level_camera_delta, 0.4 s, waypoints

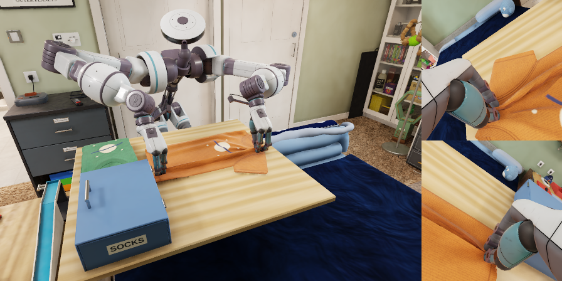R -194 525 788, 1 100 0, 37 -1 -93, 0, tips 21 43 154, 29 60 154, 6 62 154. L 185 525 939, -1 100 -1, -37 1 93, 0, tips 22 -44 154, 30 -65 155, 6 -64 154. Base. Camera 1407, -1 46 89, 100 2 0

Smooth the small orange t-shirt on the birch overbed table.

R498505502500500500500t504532488i499482492m501493497 L500504502500500500499t503468487i499521491m501508495
